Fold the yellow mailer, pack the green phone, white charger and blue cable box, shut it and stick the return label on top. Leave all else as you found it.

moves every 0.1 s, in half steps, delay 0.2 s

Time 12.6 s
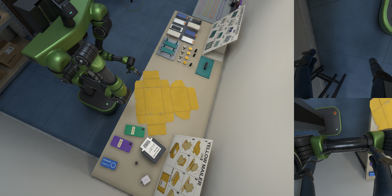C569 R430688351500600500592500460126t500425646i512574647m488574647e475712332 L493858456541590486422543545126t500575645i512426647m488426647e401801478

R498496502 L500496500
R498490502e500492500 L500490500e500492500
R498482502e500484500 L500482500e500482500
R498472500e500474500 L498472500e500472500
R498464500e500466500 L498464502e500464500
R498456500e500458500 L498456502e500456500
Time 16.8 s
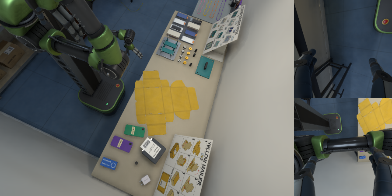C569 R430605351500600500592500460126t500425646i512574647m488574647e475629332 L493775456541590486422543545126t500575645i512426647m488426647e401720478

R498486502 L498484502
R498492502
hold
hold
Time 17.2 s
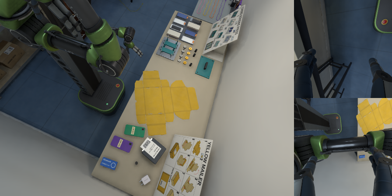C569 R430601351500600500592500460126t500425646i512574647m488574647e475625332 L493771456541590486422543545126t500575645i512426647m488426647e400714478

hold
hold
Lt500504498i500496498m500496498
Lt500513493i500487493m500487493
Lt500522486i500478487m500478487
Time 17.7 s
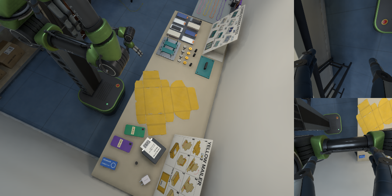C569 R430600351500600500592500460126t500425646i512574647m488574647e475624332 L493771456541590486422543545126t500575645i512426647m488426647e400714478

Lt500523483i500476484m500476484
Lt500517487i500482487m500482487
hold
hold
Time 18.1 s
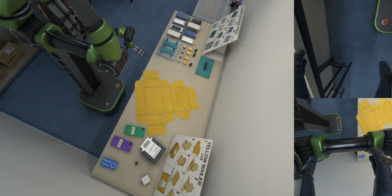C569 R430600351500600500592500460126t500425646i512574647m488574647e475624332 L493771456541590486422543545126t500594634i512407636m488407636e400714478

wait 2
Rt500496498i500504498m500504498
Rt500487493i500514493m500514493
Rt500478486i500523487m500523487
Rt500476483i500524484m500524484
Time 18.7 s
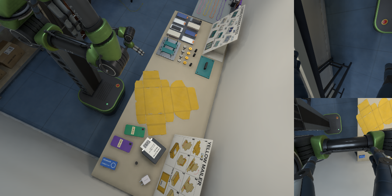C569 R430600351500600500592500460126t500423645i512575646m488575646e475624332 L493771456541590486422543545126t500603627i512398629m488398629e400714478

Ri500517487m500517487
hold
hold
hold
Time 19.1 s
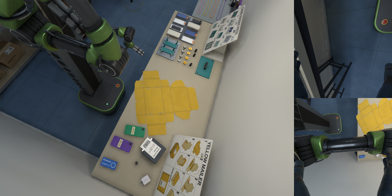C569 R430600351500600500592500460126t500399628i512600631m488600631e475624332 L493770456541590486422543545126t500603627i512398629m488398629e400714478

R509492495508500519500t500504503i500496503m500496503 L517482490499500494500t500496503i500504503m500504503
R522486488518500538500t500513509i500487508m500487508 L535466480495500487500t500487509i500513508m500513508
R532480484525502557500t500513509i500487508m500487508 L556444466492500481500i500513509m500513509
R534476482529502564500t500512508i500488507m500488507 L569434458490500479500t500488508i500512507m500512507
R532470482532500570500t500510507i500489507m500489507 L576424453491500477500t500489507i500510506m500510506
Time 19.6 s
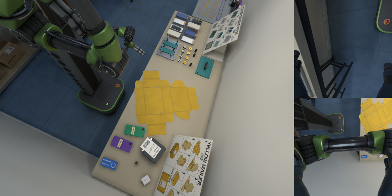C569 R431599351491599504591510461126t500402631i512597632m488597632e475628332 L495768455544589486423545545126t500599630i512402632m488402632e402714478

R532462482534500572500t500512508i500489508m500489508 L574422450489500475500t500488508i500514509m500514509
R539456480537500577500t500511507i500490507m500490507 L573422448489500475500t500489507
R545450477537500579500t500503502i500498501m500498501 L571424446487502476500t500491506i500509506m500509506
R558444473539500581500t500515505i500488504m500488504 L571422444486502478500t500493503i500506502m500506502
